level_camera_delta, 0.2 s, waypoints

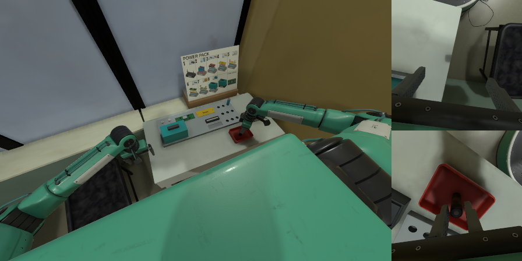R 299 685 461, 0 100 0, -45 0 -89, 28. L -284 649 261, 0 100 0, -91 0 -41, 110. Base. Camera 1494, 0 83 55, 100 0 0

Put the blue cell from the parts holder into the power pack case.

R500482500500500500500 L500500500500500500500
